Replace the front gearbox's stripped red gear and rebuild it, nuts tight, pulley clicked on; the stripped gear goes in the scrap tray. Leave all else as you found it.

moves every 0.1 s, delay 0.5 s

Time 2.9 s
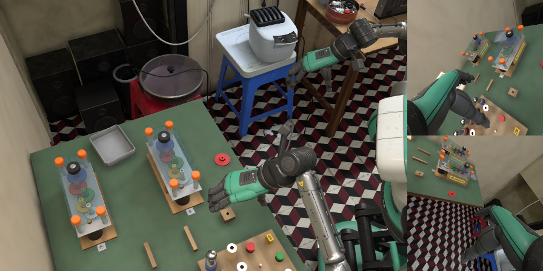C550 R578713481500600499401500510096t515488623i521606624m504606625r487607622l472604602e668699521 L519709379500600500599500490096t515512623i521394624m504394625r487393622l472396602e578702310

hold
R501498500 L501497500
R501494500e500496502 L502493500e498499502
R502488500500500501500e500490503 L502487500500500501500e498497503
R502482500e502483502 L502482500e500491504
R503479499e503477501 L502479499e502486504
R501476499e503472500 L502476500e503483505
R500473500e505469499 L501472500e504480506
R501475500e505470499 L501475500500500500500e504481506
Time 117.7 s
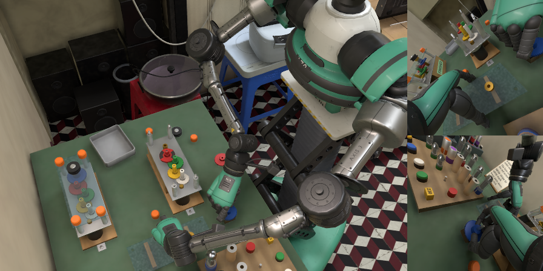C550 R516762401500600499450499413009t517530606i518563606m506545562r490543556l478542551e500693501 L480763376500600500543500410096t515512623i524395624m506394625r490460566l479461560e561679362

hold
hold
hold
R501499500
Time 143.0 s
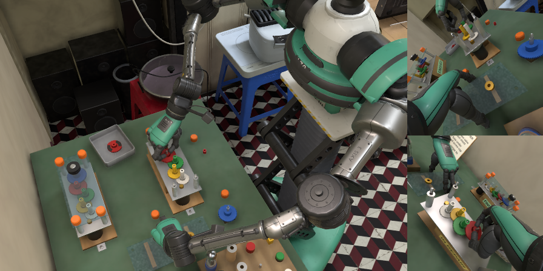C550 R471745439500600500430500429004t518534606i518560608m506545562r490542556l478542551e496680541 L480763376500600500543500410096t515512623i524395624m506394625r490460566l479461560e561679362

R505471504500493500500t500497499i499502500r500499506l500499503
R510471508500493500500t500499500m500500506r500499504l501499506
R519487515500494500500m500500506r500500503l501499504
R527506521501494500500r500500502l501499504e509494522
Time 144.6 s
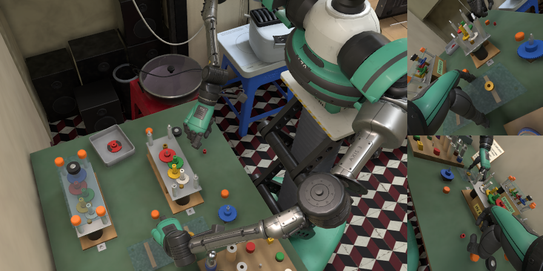C550 R499759461500600500453500412012t518528606i517567608m506544574r490540566l479539560e508679561 L480763376500600500543500410096t515512623i524395624m506394625r490460566l479461560e561679362

hold
hold
R499499500
hold
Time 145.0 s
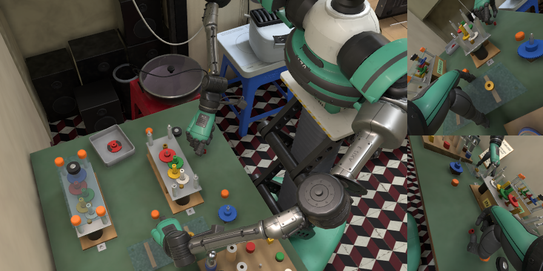C550 R499765461500600500457500410012t518528606i517567608m506544574r490540566l479539560e508680560 L480763376500600500543500410096t515512623i524395624m506394625r490460566l479461560e561679362

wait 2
R500505500
R500511500
R501513500
R501511499t500503500i500497500
R500507500500499500500t500505500i501495500
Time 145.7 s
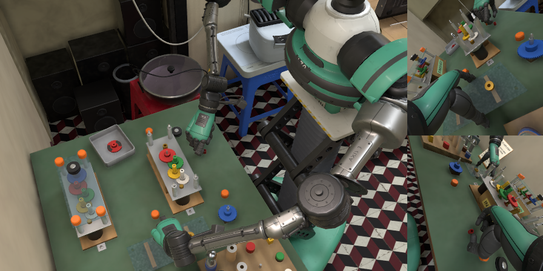C550 R499764461500600500457500410012t518528606i517567608m506544574r490540566l479539560e508680560 L480763376500600500543500410096t515512623i524395624m506394625r490460566l479461560e561679362

R500502500
R500500500500499500500i501495500
R500499500500499500500i500495500
R500499500500499500500t500501500i500495500
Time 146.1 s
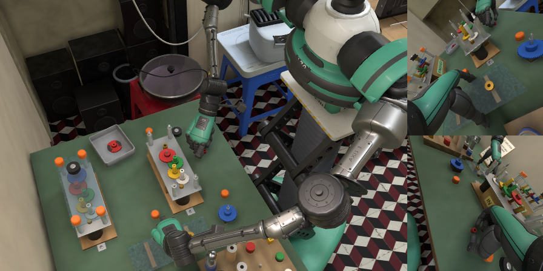C550 R499769461500600500457500410011t518528606i517566608m506544574r490540566l479539560e508682559 L480763376500600500543500410096t515512623i524395624m506394625r490460566l479461560e561679362

Rt500502500i500495500
R500500500t500503500i501495500
Rt500500499i500499499
Rt501502498i501497497m500500499r500500499l500500499
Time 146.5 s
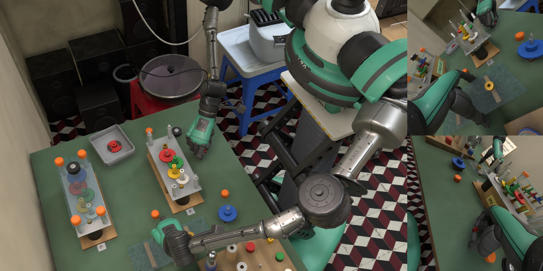C550 R499770461500600500459500409004t518533606i518560608m506544574r490540566l479539560e508682559 L480763376500600500543500410096t515512623i524395624m506394625r490460566l479461560e561679362

Rt501504498i501496497m500500497r500500497l501500497
hold
R501500500m500500497r500500497l501500497
Rt500504498i500495498m500500497r500500497l501500497
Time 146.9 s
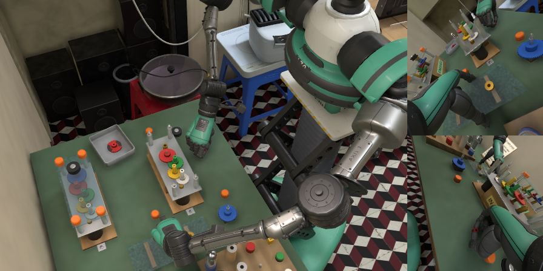C550 R499770461500600500459500409001t517534607i519557609m506544574r490540566l479539560e508682559 L480763376500600500543500410096t515512623i524395624m506394625r490460566l479461560e561679362

Rm500500497
Rm500500497r500500497l500500498
hold
R500495500500501500500m500500497r500501497l500501498
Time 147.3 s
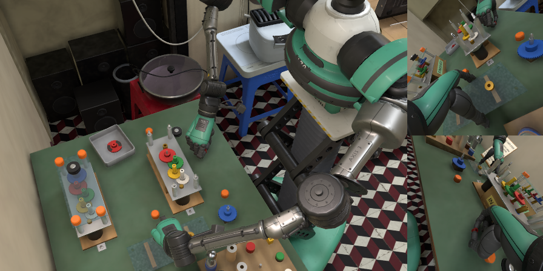C550 R499770461500600500459500409001t518534606i519556608m506544571r490540563l479539557e508682559 L480763376500600500543500410096t515512623i524395624m506394625r490460566l479461560e561679362

R500485500500504500500e498493503
R498471499500507500500m500500497
R496459498500507500500m500501498r499501499l500501499
R491454493500507500500
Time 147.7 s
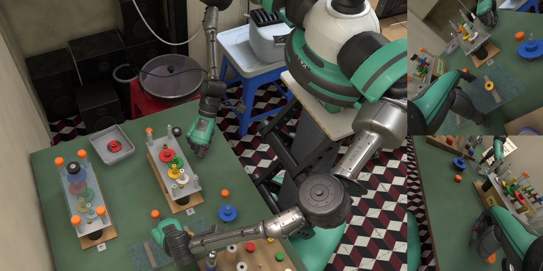C550 R499770461500600500459500409001t518534606i518556608m506544567r490540559l479539554e508682559 L480763376500600500543500410096t515512623i524395624m506394625r490460566l479461560e561679362

R483456486500507500500
R474463480500507500500t500504499r500502499l500501499
R467469474500507500500
R463473472500507500500e480497473
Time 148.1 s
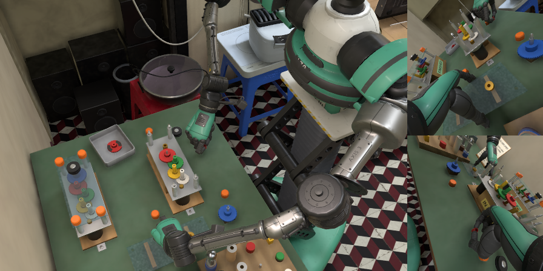C550 R498759460500600500452500412001t518535606i518556608m506544564r490541557l479540552e508678561 L480763376500600500543500410096t515512623i524395624m506394625r490460566l479461560e561679362

R462475471500507500500
R464480473500507500500
R470487476500507500500
R478498483500508500500
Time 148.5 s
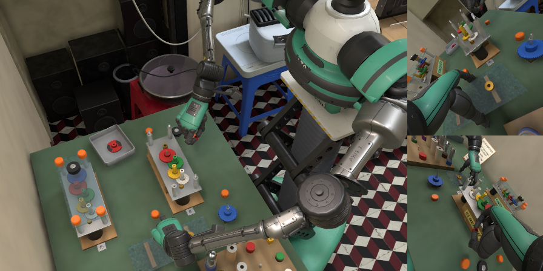C550 R488743453500600500443500418001t518534606i518556608m506545563r490542556l478542551e503676557 L480763376500600500543500410096t515512623i524395624m506394625r490460566l479461560e561679362

R488510492500508501500
R495513497500506501500
R499508500
hold
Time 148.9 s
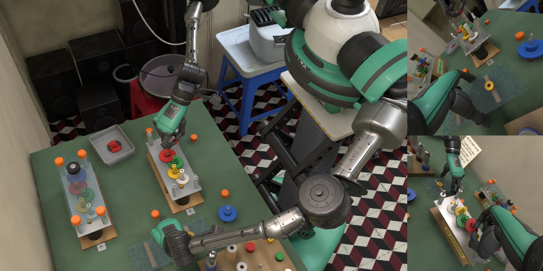C550 R474735441501600500435500424001t518534606i518556608m506545563r490543556l478542551e496675545 L480763376500600500543500410096t515512623i524395624m506394625r490460566l479461560e561679362

hold
R501500500
hold
hold
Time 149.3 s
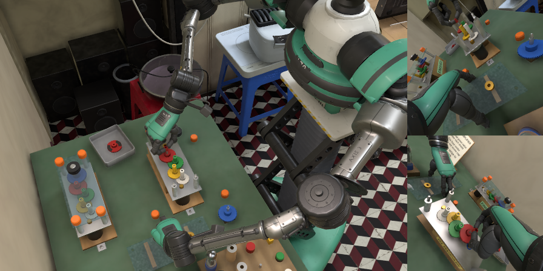C550 R470739439500600500429500429001t518534606i518556608m506545563r490543556l478542551e495678541 L480763376500600500543500410096t515512623i524395624m506394625r490460566l479461560e561679362

R501504500
R501508500
R500510500
R500509500
R500506500
hold
